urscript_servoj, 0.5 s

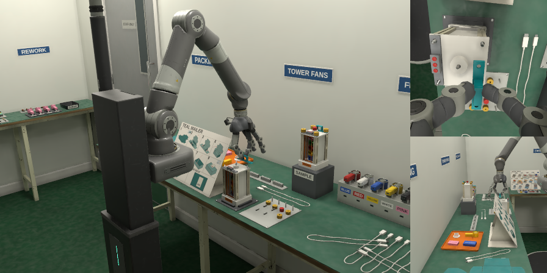R joints -10 23 -7 123 -14 40 -5, 497 5 233, 0 -8 -100, 100 1 0, 7, tips 0 -16 175, 30 95 176, 0 13 178, -30 95 176. Torso joints 865. Base. Camera -709 -1259 881, 59 75 -31, 78 -63 -4
servoj([-0.1782, 0.3959, -0.1296, 2.1550, -0.2369, 0.6925, -0.0808])
rq_move(244)
set_thumb([0.000, -0.016, 0.175])
set_index([0.030, 0.095, 0.176])
set_middle([0.000, 0.013, 0.178])
set_ring([-0.030, 0.095, 0.176])
set_torso([0.865])
set_base([0.000, 0.000, 0.0000])

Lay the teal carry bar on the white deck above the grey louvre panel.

servoj([-0.2323, 0.4102, -0.1251, 2.1406, -0.2386, 0.7002, -0.0052])
rq_move(255)
set_thumb([0.000, -0.007, 0.172])
set_index([0.030, 0.095, 0.177])
set_middle([0.000, -0.001, 0.172])
set_base([0.000, 0.000, -0.0003])
